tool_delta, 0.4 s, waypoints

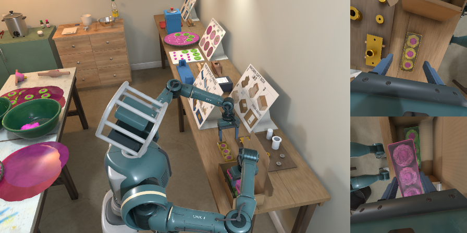R 240 1015 830, -6 98 19, 96 0 27, 55. L 241 1043 1167, 4 98 -17, -98 1 -17, 80. Base. Camera 1156, -3 60 80, 100 6 0

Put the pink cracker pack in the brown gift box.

R574525532498496512497 L500500500 B500500500
